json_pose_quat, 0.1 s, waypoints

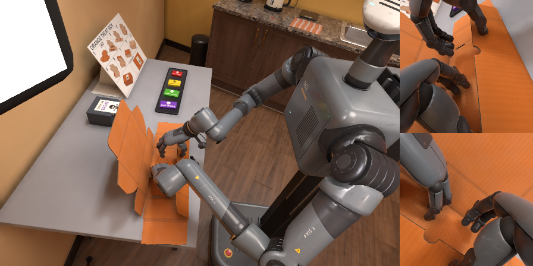R 508 -43 58, 0 0 -100, 100 8 0, 57, tips 18 10 124, 27 84 125, 6 84 124, -16 85 121. L 520 72 18, 2 0 -100, -42 91 -1, 80, tips 17 2 124, 28 -94 125, 6 -94 124, -16 -91 121. Base. Camera 446 526 804, -4 -69 -73, -99 -8 12
{"right": {"position": [0.508, -0.043, 0.058], "rotation": [0.003, 0.677, 0.736, 0.000], "gripper": 0.057, "thumb": [0.018, 0.010, 0.124], "index": [0.027, 0.084, 0.125], "middle": [0.006, 0.084, 0.124], "ring": [-0.016, 0.085, 0.121]}, "left": {"position": [0.520, 0.072, 0.018], "rotation": [0.010, -0.215, 0.977, -0.003], "gripper": 0.080, "thumb": [0.017, 0.002, 0.124], "index": [0.028, -0.094, 0.125], "middle": [0.006, -0.094, 0.124], "ring": [-0.016, -0.091, 0.121]}, "base": [0.000, 0.000, 0.000]}

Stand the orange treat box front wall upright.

{"right": {"position": [0.500, -0.050, 0.059], "rotation": [0.004, 0.680, 0.733, 0.000], "gripper": 0.053, "thumb": [0.017, 0.010, 0.124], "index": [0.027, 0.079, 0.125], "middle": [0.006, 0.080, 0.124], "ring": [-0.016, 0.080, 0.121]}, "left": {"position": [0.518, 0.074, 0.004], "rotation": [0.004, -0.213, 0.977, -0.011], "gripper": 0.065, "thumb": [0.017, -0.003, 0.125], "index": [0.028, -0.092, 0.125], "middle": [0.006, -0.094, 0.125], "ring": [-0.017, -0.090, 0.121]}, "base": [0.000, 0.000, 0.001]}
